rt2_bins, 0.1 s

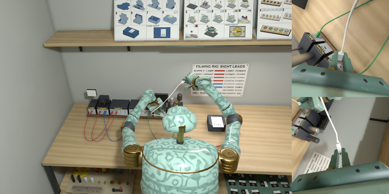R 677 -36 401, 77 52 -37, 5 54 84, 10. L 684 128 104, 15 -39 -91, -47 78 -41, 16. Base. Camera -773 37 1262, 82 11 -57, 10 -99 -4

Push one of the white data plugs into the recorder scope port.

0 130 138 107 131 140 144 255 128 149 132 148 123 110 255 128 128 128
